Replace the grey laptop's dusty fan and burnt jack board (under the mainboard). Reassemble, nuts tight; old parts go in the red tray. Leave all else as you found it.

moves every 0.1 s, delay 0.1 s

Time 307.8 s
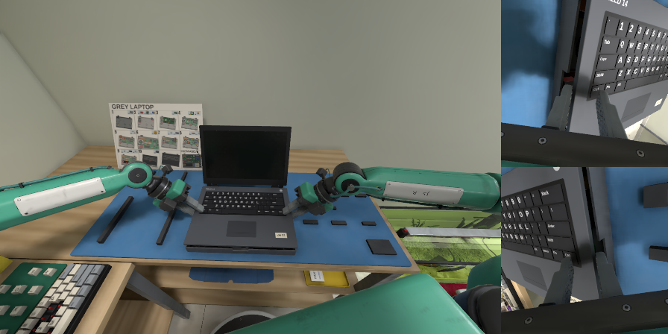C542 R533623326440580502580560496028e650562289 L457623329561580498580439498030e355565269

hold
R496501498 L503503498
R496504497 L503507498
R496505497 L503507499
R497504498 L503504499
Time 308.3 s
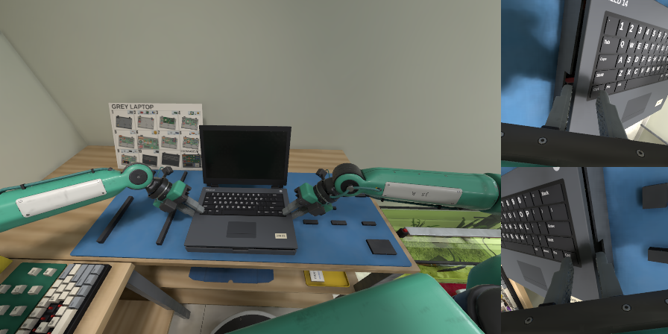C542 R533625326440580502580560496028e650562290 L457625329561580498580439498030e355565269

R499501498 L501500498
R502499498 L497497498
R505500498 L493498499
R507503499 L491503499501500500500
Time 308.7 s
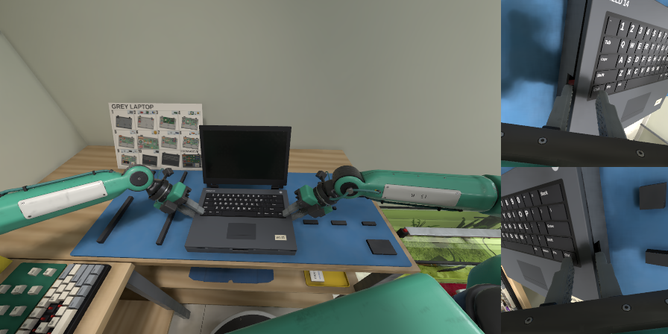C542 R534626326439579502579561496027e651563289 L456625329561579498579439498029e354566269

R505510499 L494510499
R502515499 L497515499
R500510500 L499511500
R500509500499500499500
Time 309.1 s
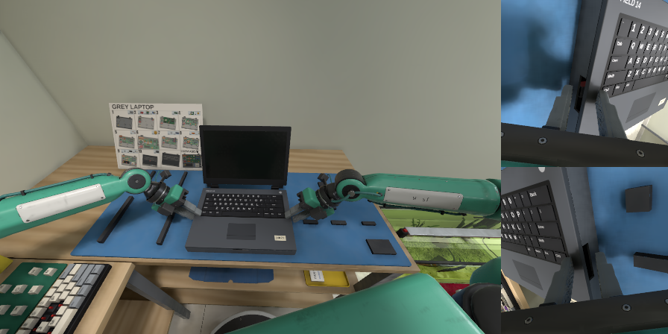C542 R536629326438579503578562497028e651563287 L454629329561579499579439497030e353568268

hold
R499507499 L500506499
R499501500 L500500499
R499495500 L500494499
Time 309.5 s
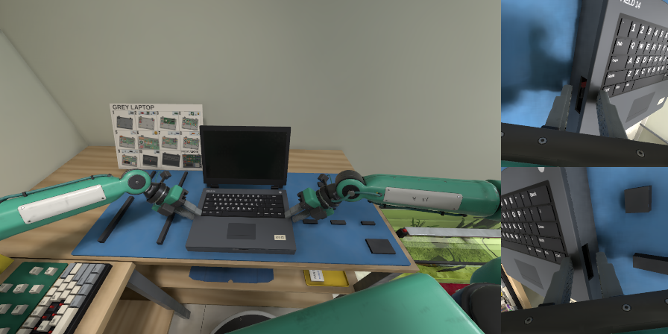C542 R536629327437578502578563497028e651564288 L454629330562578499578438497030e353569268

R496493500 L503492499
R493492498 L507492498
R493494498 L508494498e504494507
R494496499 L506495499
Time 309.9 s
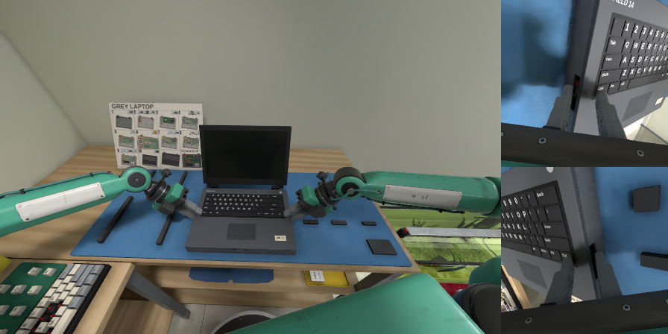C542 R534627326439579502579561496027e651563288 L455626329561579498579439498029e354567268

hold
R496497499
hold
hold
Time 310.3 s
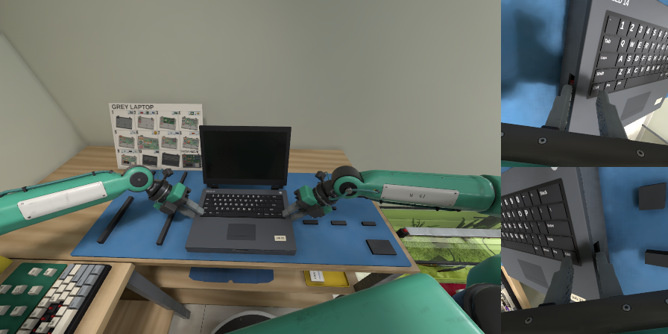C542 R533627326440580502580560496029e650563290 L456626329560580498580440498030e355566269

R501498499 L498497499
R505498499 L494497499
R506496499 L494496499
R504493499 L495494499
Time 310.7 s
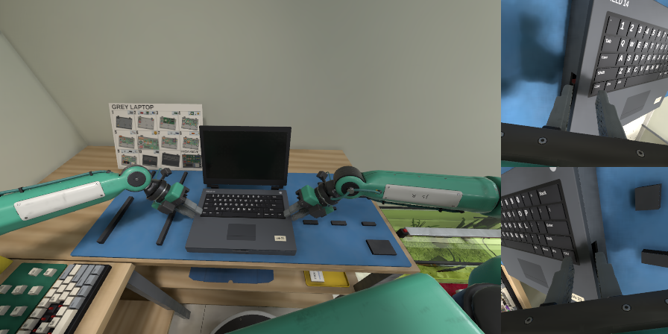C542 R535626326439579502579561496027e651563288 L455626329561579499579439497029e354566268

R503484499 L496485500
R504475499500500500540 L495475500500500500540
R510467498500500500540 L489467499500500500540
R517462498500500500540 L482462499500500500540e493484489
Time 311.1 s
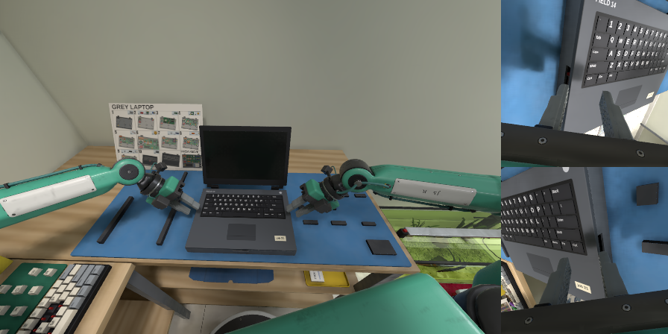C542 R537618326439579502579561496046e652562285 L453618329561579498579439498050e353564266

R525461498500499500540e505496488 L475461500500500500540e492483485
R529464498500499500540 L470464501500500500540e492486483
R527471498 L472471500
R521478497 L479478499
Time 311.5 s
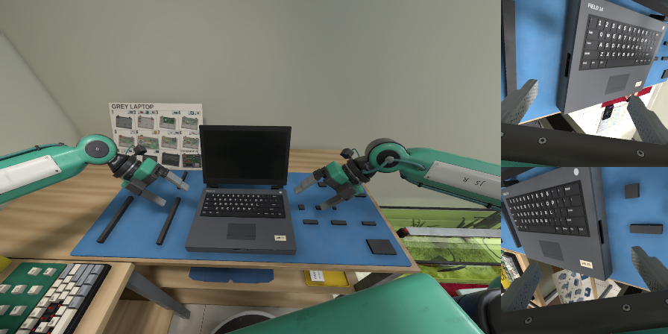C542 R548602325439579502579561497110e657559273 L441601330561579499579439498110e349557259

R511488499 L489488500
L497497500
hold
hold
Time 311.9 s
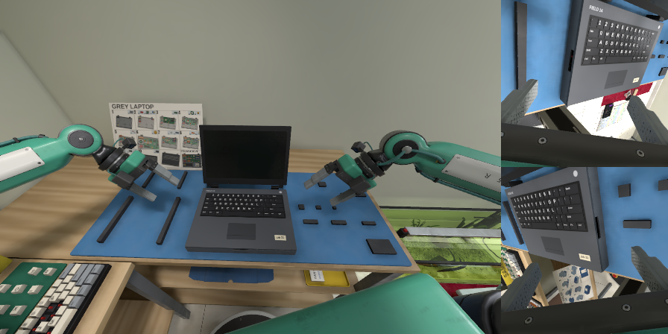C542 R552597325439579501579561497110e659559267 L437597330561579498579439498110e348555256

R500499498
hold
R499499498 L499500498
hold
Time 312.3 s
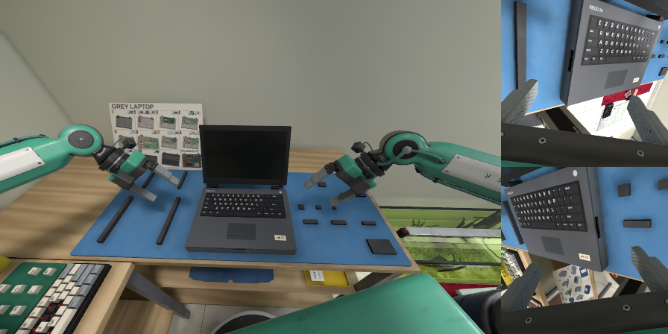C542 R552597325439579501579561497110e659559267 L437597330561579498579439498110e348555256

hold
hold
hold
hold
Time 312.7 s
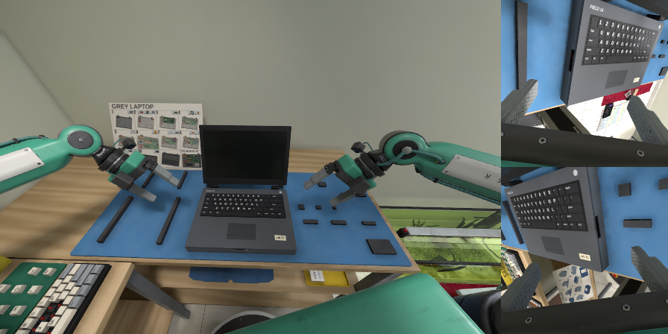C542 R552597325439579501579561497110e659559267 L437597330561579498579439498110e347555256

hold
hold
hold
hold
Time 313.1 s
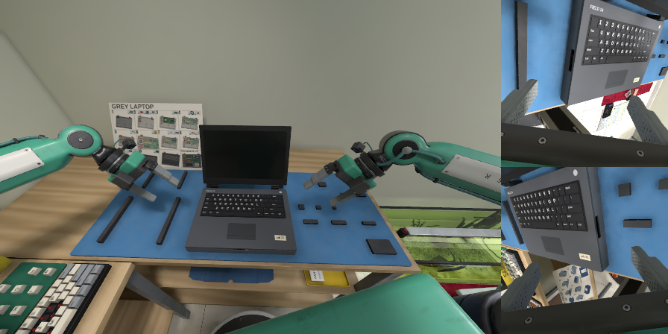C542 R552597325439579501579561497110e659559267 L437597330561579498579439498110e347555256

done
